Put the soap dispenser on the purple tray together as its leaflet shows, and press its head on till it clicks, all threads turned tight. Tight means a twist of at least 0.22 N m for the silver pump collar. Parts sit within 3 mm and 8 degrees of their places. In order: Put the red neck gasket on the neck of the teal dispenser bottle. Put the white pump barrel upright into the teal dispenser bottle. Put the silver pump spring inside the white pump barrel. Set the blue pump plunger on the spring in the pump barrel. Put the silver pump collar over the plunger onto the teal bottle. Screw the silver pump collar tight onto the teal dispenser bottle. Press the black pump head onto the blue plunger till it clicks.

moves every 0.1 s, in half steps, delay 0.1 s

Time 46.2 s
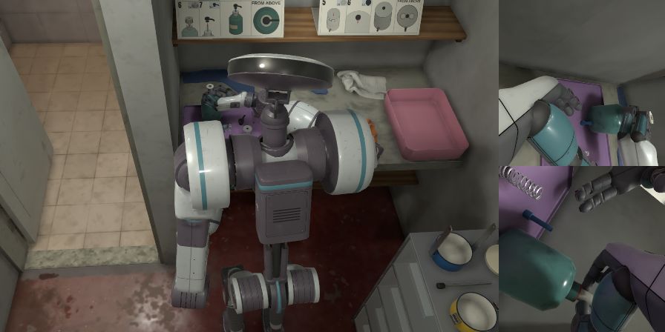C553 R471834598430499571429494430010t524536633i526578635m509554583e623832517 L477846552544518588577442473108t521506653i530378655m506378654e470857388

Rt500495500m500500507
Rm500500505
Rm500500503
Rm500500502
hold
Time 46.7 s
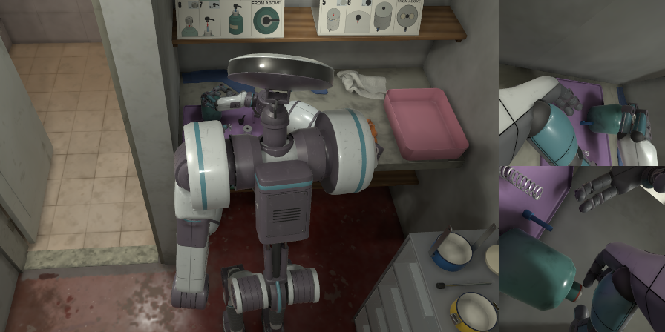C553 R471834598430499571429494430020t524530633i525587635m509554591e623832517 L477846552544518588577442473108t521506653i530378655m506378654e470857388

Rt500501500i500499500
R501492498497500497500t500504500i500496500
R503480497491502495500t500505500i501495500
R507478495484504492500i501495500e532446543
R509490492476504488500i501495500e536430551
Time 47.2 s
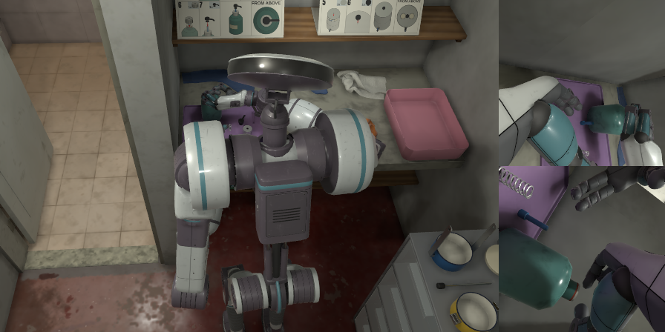C553 R472832597430502571429493430015t524533633i526583635m509554592e626829520 L477846552544518588577442473108t521506653i530378655m506378654e470857388

R509496492475504487500t500501500e537412562
R509496492475506487500t500502500i500498500e532394571
R508500494476506488500t500503500e525392567
R505498494481504489500t500499500i500498500e514394564
R505500494482502490500t500501499i500497499m500500497e506390562
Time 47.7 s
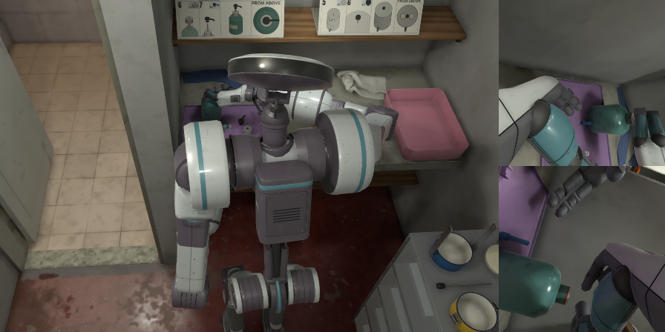C553 R474831595436525572424486437009t524536633i526579635m509554592e635805536 L477846552544518588577442473108t521506653i530378655m506378654e470857388

R505498494481502492500t500501500i499500500m500500501
R505496497482502490500t500501500i500500499m500500501
R507500495481502489500t500501500i500502500e483384548
R508500494476504488500t500501500e474376546
R509502492473506485500e468376541
